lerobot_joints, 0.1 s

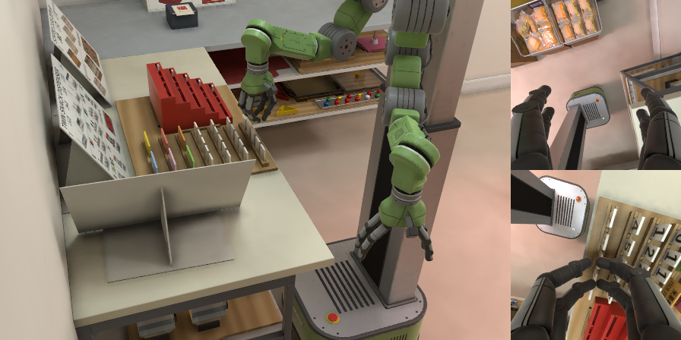R joints -18 -43 72 85 118 150 120, 357 -109 978, 0 0 -100, 96 27 0, 4, tips 18 -13 145, 18 8 144, -18 8 144, -18 -8 144. L joints 62 -35 79 65 127 139 -134, 244 507 971, 0 0 -100, 95 -32 0, 126, tips 18 74 147, 18 -74 147, -18 -74 147, -18 74 147. Torso joints 807. Base. Camera 840 1282 1872, -26 -76 -60, -95 32 2
{"right_j1.pos": -17.6, "right_j2.pos": -43.4, "right_j3.pos": 71.8, "right_j4.pos": 85.1, "right_j5.pos": 118.0, "right_j6.pos": 150.3, "right_j7.pos": 119.8, "right_grip.pos": 3, "right_thumb_x.pos": 18.4, "right_thumb_y.pos": -12.6, "right_thumb_z.pos": 144.6, "right_index_x.pos": 18.4, "right_index_y.pos": 7.8, "right_index_z.pos": 143.6, "right_middle_x.pos": -18.4, "right_middle_y.pos": 7.8, "right_middle_z.pos": 143.6, "right_ring_x.pos": -18.4, "right_ring_y.pos": -7.8, "right_ring_z.pos": 143.6, "left_j1.pos": 62.2, "left_j2.pos": -34.6, "left_j3.pos": 78.6, "left_j4.pos": 64.6, "left_j5.pos": 126.8, "left_j6.pos": 139.1, "left_j7.pos": -134.2, "left_grip.pos": 100, "left_thumb_x.pos": 18.4, "left_thumb_y.pos": 74.0, "left_thumb_z.pos": 146.6, "left_index_x.pos": 18.4, "left_index_y.pos": -74.1, "left_index_z.pos": 146.5, "left_middle_x.pos": -18.4, "left_middle_y.pos": -74.1, "left_middle_z.pos": 146.5, "left_ring_x.pos": -18.4, "left_ring_y.pos": 74.1, "left_ring_z.pos": 146.5, "t1.pos": 807.4, "forward.pos": 0.0, "left.pos": 0.0, "turn_left.pos": 0.0}

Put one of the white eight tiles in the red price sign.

{"right_j1.pos": -17.3, "right_j2.pos": -40.8, "right_j3.pos": 68.0, "right_j4.pos": 86.7, "right_j5.pos": 117.6, "right_j6.pos": 150.4, "right_j7.pos": 126.9, "right_grip.pos": 13, "right_thumb_x.pos": 18.4, "right_thumb_y.pos": -16.4, "right_thumb_z.pos": 146.7, "right_index_x.pos": 18.4, "right_index_y.pos": 16.6, "right_index_z.pos": 146.4, "right_middle_x.pos": -18.4, "right_middle_y.pos": 16.6, "right_middle_z.pos": 146.4, "right_ring_x.pos": -18.4, "right_ring_y.pos": -16.6, "right_ring_z.pos": 146.4, "left_j1.pos": 62.2, "left_j2.pos": -34.5, "left_j3.pos": 78.6, "left_j4.pos": 64.6, "left_j5.pos": 126.8, "left_j6.pos": 139.1, "left_j7.pos": -134.2, "left_grip.pos": 100, "left_thumb_x.pos": 18.4, "left_thumb_y.pos": 74.0, "left_thumb_z.pos": 146.6, "left_index_x.pos": 18.4, "left_index_y.pos": -74.1, "left_index_z.pos": 146.5, "left_middle_x.pos": -18.4, "left_middle_y.pos": -74.1, "left_middle_z.pos": 146.5, "left_ring_x.pos": -18.4, "left_ring_y.pos": 74.1, "left_ring_z.pos": 146.5, "t1.pos": 807.4, "forward.pos": 0.1, "left.pos": 0.1, "turn_left.pos": 0.0}
